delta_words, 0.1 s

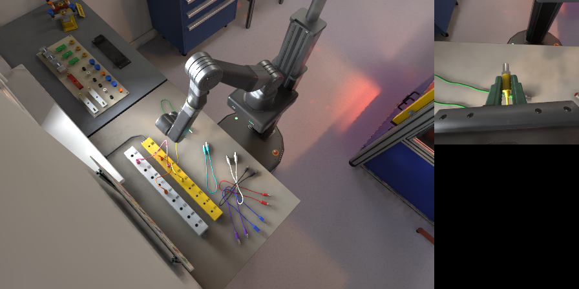R -90 1246 673, 38 77 52, 80 0 -60, 14. Base. Camera 1302, 4 92 40, 100 -5 0

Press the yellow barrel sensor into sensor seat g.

R right 1 up 8 tipaway 0 close 14 B500500500
